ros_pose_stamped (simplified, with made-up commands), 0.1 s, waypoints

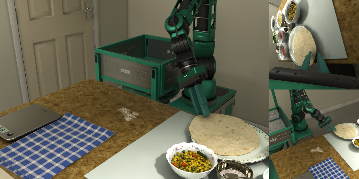R 450 -454 949, 56 -26 -79, -72 33 -61, 25. Camera 880 -1370 1480, -58 71 -41, 77 64 0
pose: {position: {x: 0.4503, y: -0.4545, z: 0.9488}, orientation: {x: -0.510, y: 0.797, z: -0.273, w: 0.174}}
gripper: {position: 0.0255}

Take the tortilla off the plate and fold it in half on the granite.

pose: {position: {x: 0.4494, y: -0.4539, z: 0.9484}, orientation: {x: -0.510, y: 0.796, z: -0.276, w: 0.174}}
gripper: {position: 0.0225}
